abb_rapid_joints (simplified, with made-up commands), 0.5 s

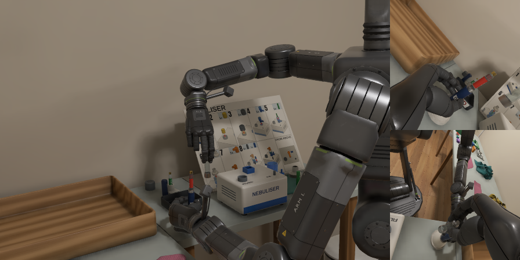R joints 94 35 -100 84 130 -72 -79, 440 -99 194, -1 0 -100, -49 87 1, 7, tips 14 35 124, 24 58 125, 6 57 125, -10 43 56, -22 42 51. L joints 20 21 -51 86 56 3 58, 479 -57 69, 16 -98 -10, -99 -16 0, 13, tips 16 -31 124, 25 -59 126, 7 -60 125, -10 -43 56, -22 -42 51. Torso joints 339. Base. Camera -38 1088 600, 38 -89 -25, -92 -38 -5
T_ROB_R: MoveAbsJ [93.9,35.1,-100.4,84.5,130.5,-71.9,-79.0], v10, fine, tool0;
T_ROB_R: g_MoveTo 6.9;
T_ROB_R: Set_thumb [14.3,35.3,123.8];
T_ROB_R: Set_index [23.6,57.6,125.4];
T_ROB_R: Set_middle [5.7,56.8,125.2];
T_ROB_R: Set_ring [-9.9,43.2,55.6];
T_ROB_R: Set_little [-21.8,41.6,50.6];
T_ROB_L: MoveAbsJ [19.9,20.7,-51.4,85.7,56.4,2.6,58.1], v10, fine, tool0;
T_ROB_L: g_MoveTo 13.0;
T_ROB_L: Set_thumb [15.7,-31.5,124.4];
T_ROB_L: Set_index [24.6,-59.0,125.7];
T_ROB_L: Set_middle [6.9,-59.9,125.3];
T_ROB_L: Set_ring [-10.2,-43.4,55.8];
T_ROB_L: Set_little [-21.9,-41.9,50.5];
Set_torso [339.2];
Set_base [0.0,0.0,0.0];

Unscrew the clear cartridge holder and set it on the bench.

T_ROB_R: MoveAbsJ [88.4,44.5,-109.7,97.8,117.4,-40.7,-52.8], v200, fine, tool0;
T_ROB_R: g_MoveTo 0.0;
T_ROB_R: Set_thumb [15.6,48.7,119.2];
T_ROB_R: Set_index [22.7,50.6,122.5];
T_ROB_R: Set_middle [5.5,50.5,122.0];
T_ROB_R: Set_ring [-10.0,43.4,55.5];
T_ROB_R: Set_little [-21.1,40.8,51.4];
T_ROB_L: MoveAbsJ [20.0,20.7,-51.7,85.5,56.4,2.8,58.1], v10, fine, tool0;
T_ROB_L: g_MoveTo 0.4;
T_ROB_L: Set_thumb [15.4,-54.7,115.2];
T_ROB_L: Set_index [21.7,-46.8,121.4];
T_ROB_L: Set_middle [5.4,-49.1,120.2];
T_ROB_L: Set_ring [-10.2,-43.0,56.0];
T_ROB_L: Set_little [-21.3,-41.9,51.2];
